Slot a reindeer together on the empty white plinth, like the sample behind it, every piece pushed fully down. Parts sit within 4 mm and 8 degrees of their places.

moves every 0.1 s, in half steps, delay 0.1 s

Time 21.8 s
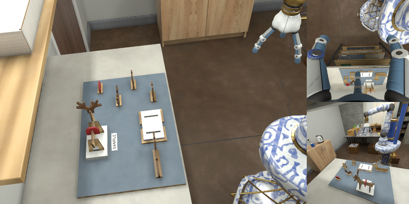C550 R604683458499600499456499410142t500418647i571541647m429541647e642611387

hold
B502498503
B508492510
B516485520
B524477530
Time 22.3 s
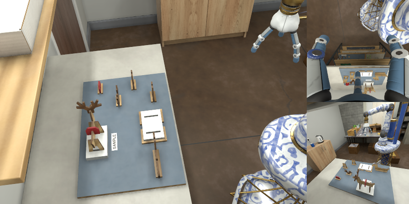C550 R600682461499600499458499409142t500418647i571541647m429541647e641611391

B531471539
B538465547
B544461554
B548457559
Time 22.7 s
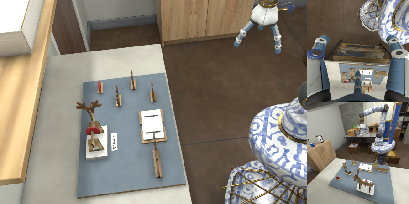C550 R586683472499600499469499405142t500418647i571541647m429541647e635611404

B550455562
B551455563
B551455563
B549456560
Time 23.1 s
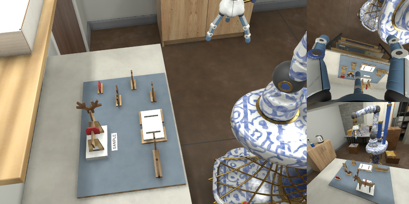C550 R557683487500600499489499401142t500418647i571541647m429541647e617611433

B545459556
B541463551
B535468544
B529474536
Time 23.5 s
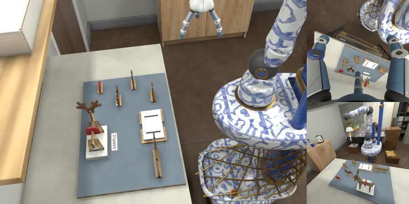C550 R533683494500600499504499400142t500418647i571541647m429541647e601611450

B521480526
B513488516
hold
hold
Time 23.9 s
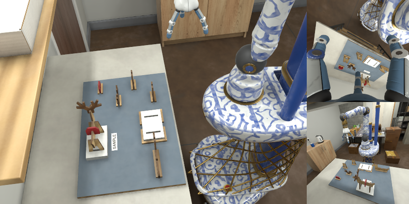C550 R524683496500600499510499400142t500418647i571541647m429541647e595611455

hold
hold
hold
hold
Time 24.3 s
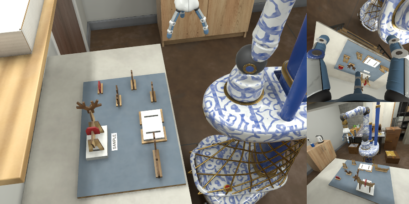C550 R525683496500600499510499400142t500418647i571541647m429541647e595611455

R493504493500508500500t500503500i497499500m503499500
R483512486500520500500t500509500i493496500m507496500
R467528474500538500500t500512500i490494500m510494500
R454544464500556500500t500511500i491494500m509494500
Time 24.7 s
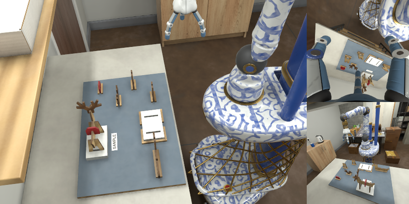C550 R521686493500600499495499400132t500426647i564537647m436537647e592610456

R440562452500572500500t500508500i491495500m509495500
R433574445501580503500t500506500i491495500m509495500
R431582444501584503500t500505500i491495500m509495500
R431586444499584502500t500505500i491495500m509495500
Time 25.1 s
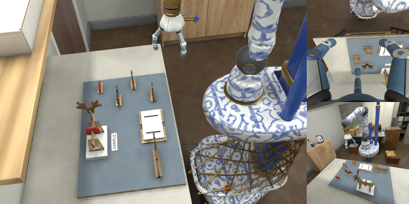C550 R508701482500600500442500419109t500436647i553531647m447531647e580610458

R429586443499584502500t500506500i491495500m509495500
R429582443501584503500t500507500i491494500m509494500
R438570449501576503500t500508500i490494500m510494500
R448556455500564504500t500508500i490494500m510494500
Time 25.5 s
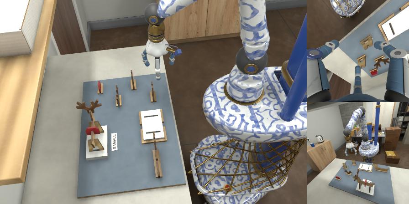C550 R495716472501600500409501460091t500442647i544526647m456525647e566611461

R461536468500546504500t500508500i490494500m510494500
R475518479499530502500t500508500i489494500m511494500
R489506491499514502500t500509500i489494500m511494500
R497502498t500512500i489494500m511494500
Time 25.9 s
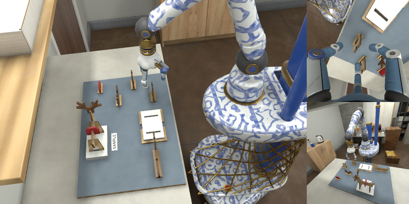C550 R488723466501600500401501489066t500452647i533519647m467519647e555614461

Rt500512500i489493500m511494500
Rt500513499i495497499m505497499
Rt500513499i495497499m505497499
Rt500513500
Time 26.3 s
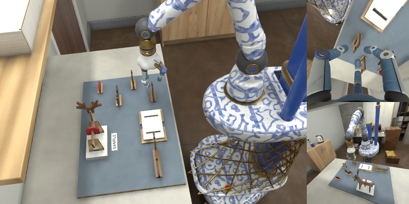C550 R488723466500600500401500489040t500467647i522513647m478513647e555614461

Rt500504498i491495497m509495497
Rt500501500i499500500m501500500
R499506502500502500500t500501500
R500520504t500510498i493496497m507496497
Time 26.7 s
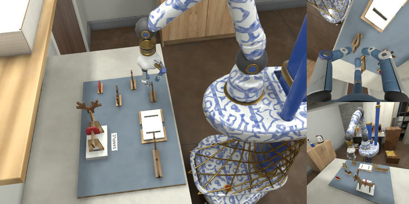C550 R488723466500600500401500489028t500474646i517510645m483510645e555614461

R500536504t500500501i501500501m499500501
R501548503t500503501i498499501m502498501
R503548499t500502501i500500502m500500502
R501538498i497499501m503499501
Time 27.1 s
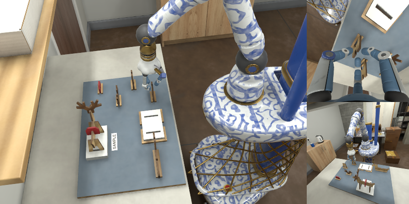C550 R488732467500600500400500490024t500478647i517510646m483509646e551616461

R500524500t500505500i496498500m504498500
Rt500504500i496497500m504498500
Rt500504500i496497500m504497500
Rt500505500i496497500m504497500
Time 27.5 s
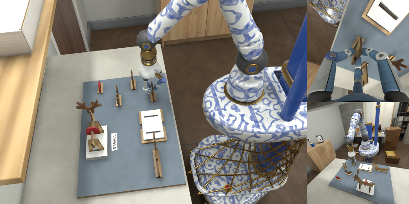C550 R488736467500600500400500490014t500484646i513507647m487508647e547617462

Rt500505500i495498500m504497500
Rt500501500i495497500m505497500
Rt500499500i500500499m505497500
Ri501500499m506496499
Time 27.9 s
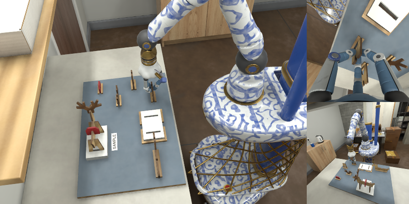C550 R488736467500600500400500490007t500486647i509506647m491506648e547617462

Rt500504498i496497497m504497497
Rt500510496i490494495m508495494
Rt500514494i484491492m512492491
R500496500t500514493i485491491m513491490
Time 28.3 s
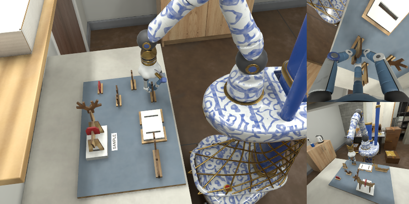C550 R488736467500600500400500490003t500487647i507505646m494504646e547617462

R500482500m513491491
R500470496500496500500m514491490
R502466482500484500500
R502470463500468500500t500512494
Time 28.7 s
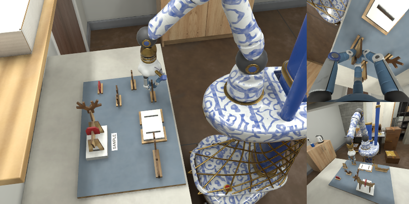C550 R488732466500600500401500488002t500487646i505505646m494504646e550616461

R501474439501448498500
R502480423503434499500
R502486411503424499500
R504492408501420498500
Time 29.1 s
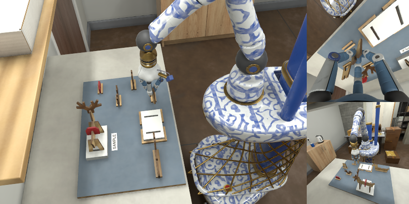C550 R488727452499600501414500450002t500487647i505505646m494504646e553615459

R503496407502420497500
R503498407502420497500
R503502407501418498500
R502506411501422498500
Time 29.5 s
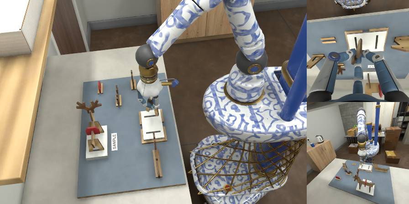C550 R489726433500600503457503410002t500487647i505505646m494504646e551616455

R501506420501430498500
R502508433499444497500
R503506454499462497500
R499504476500478500500
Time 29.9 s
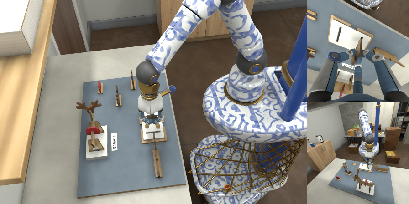C550 R489727417500600504503504400002t500487647i505505646m494504646e546618451

R499502490500490500500
hold
hold
hold
R501502503498500499500
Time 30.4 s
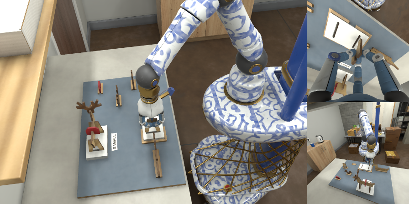C550 R489728415500600504510504401002t500487647i505505646m494504646e544619450

R500506504498498496500
R500508507498496496500
R500508507498496496500
R500508507498498496500
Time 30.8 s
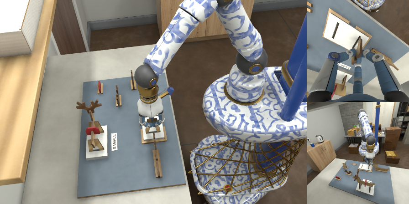C550 R489729416502600503512502401002t500487647i505505646m494504646e543620451

R500510504499498494500
R499510502
R499510502
R500510500
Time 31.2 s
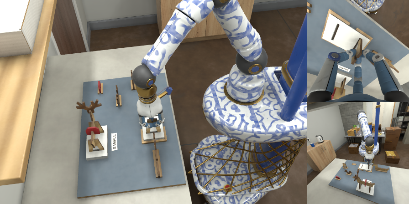C550 R489731416505600502513501401002t500487647i505505646m494504646e541621451

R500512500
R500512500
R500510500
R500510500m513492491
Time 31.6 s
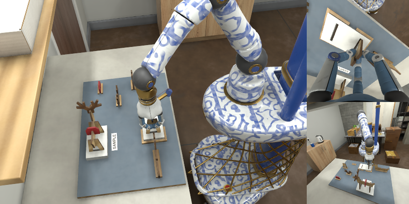C550 R489733416505600502513501401001t500487647i504504645m495504646e540621451

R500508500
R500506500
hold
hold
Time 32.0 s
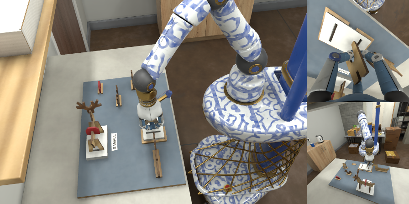C550 R489735416505600502513501401000t500490645i504502644m495501645e539622451

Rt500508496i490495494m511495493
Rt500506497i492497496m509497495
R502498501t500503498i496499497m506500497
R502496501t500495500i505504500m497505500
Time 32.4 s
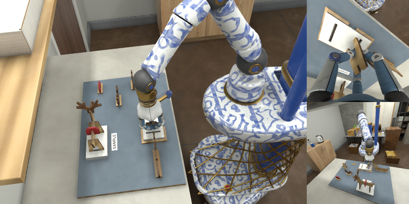C550 R489735416505600502513501401000t500490645i505502645m494501645e539622451

Rt500489501i512508501m489509501
Rt500489501i513508502m488509501
hold
Rm495503501
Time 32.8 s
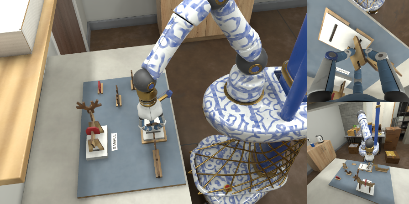C550 R489735416505600502513501401017t500481646i513508645m486508646e539622451

hold
hold
hold
hold
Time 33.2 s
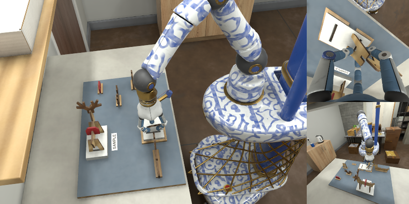C550 R489735416505600502513501401027t500478646i519511647m481511647e539622451

hold
hold
hold
hold
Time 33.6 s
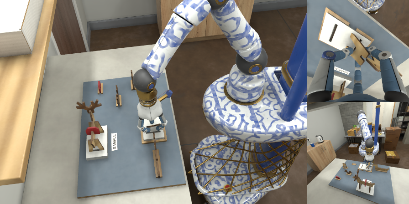C550 R489735416505600502513501401027t500478646i519511647m481511647e539622451

hold
hold
hold
hold
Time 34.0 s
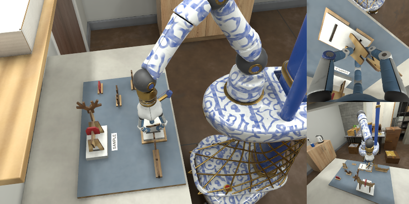C550 R489735416505600502513501401027t500478646i519511647m481511647e539622451

hold
hold
R500482500t500499500i501500500m499500500
R500464500
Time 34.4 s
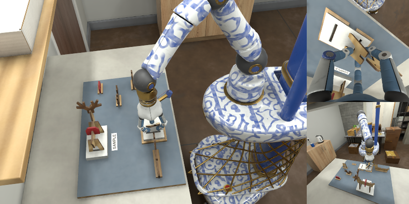C550 R489735416505600502513501401027t500478646i519511647m481511647e539622451

R499448502
R496442510500506500500
R490448531502522501500
R481462559502538501500
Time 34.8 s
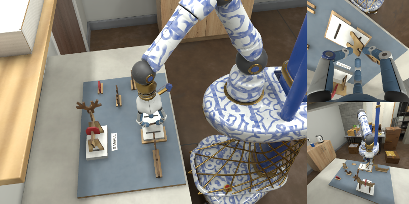C550 R488724418505600502510501400029t500478646i520511647m481511647e546618453

R471476586501556503500
R463486607501570503500
R460494615502576504500
R458502618502578504500
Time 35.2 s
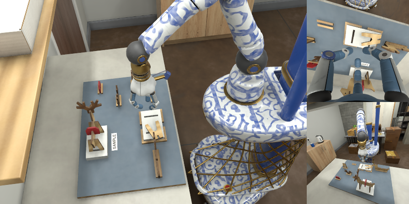C550 R482719437503600501467502406029t500478646i520511647m481511647e548617457

R461506617502578504500
R460508619501578503500
R461512617501578503500
R460514615501576503500
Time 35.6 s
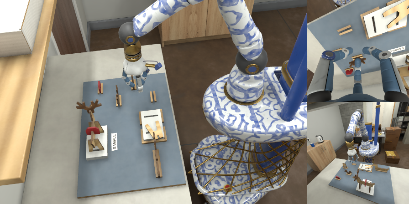C550 R475720459502600500425501434029t500478646i520511647m481511647e545618462

R465514603501568503500
R471512586501556503500
R480508561501540503500
R488506537502524501500
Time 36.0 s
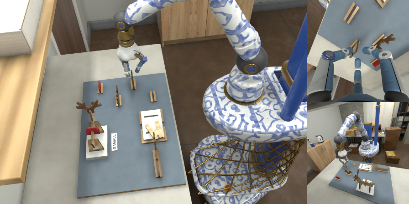C550 R467723483501600499402500482029t500478646i520511647m481511647e537623468

R494502517502512501500
hold
hold
hold
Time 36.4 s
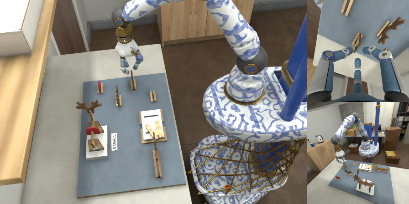C550 R466724486500600500400500490029t500478646i520511647m481511647e536624469

hold
R501516498
R503534499t500502500i497499500m503499500
R501546498t500504500i495498500m505498500
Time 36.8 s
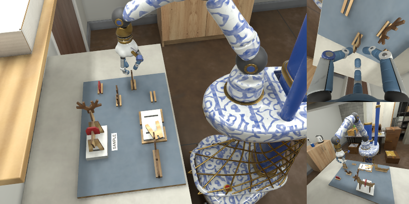C550 R466726486500600500401500490029t500478646i520511647m481511647e535625469

R500546500
R500538500t500504500i495497500m505497500
R500528500t500504501i495497500m505497500
R500514500t500504501i495497500m505497500
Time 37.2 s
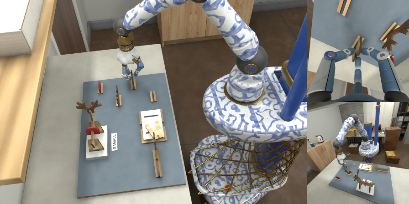C550 R466734486500600500401500490019t500482646i515509647m485509647e532627470

Rt500505500i495497500m505497500
Rt500506500i495497500m505497500
Rt500506500i495497500m505497500
Rt500501499i499499499m505496499
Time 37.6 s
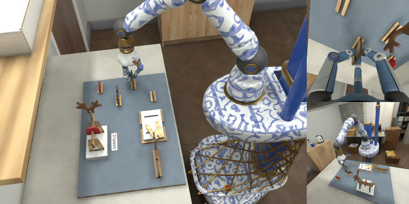C550 R466736486500600500401500490009t500486647i510506647m490506647e532628470

Rt500504498i496497498m504497498
Rt500509495i491493494m508494494
Rt500514493i486491491m512491491
R500498500t500515492i486490490m513490490
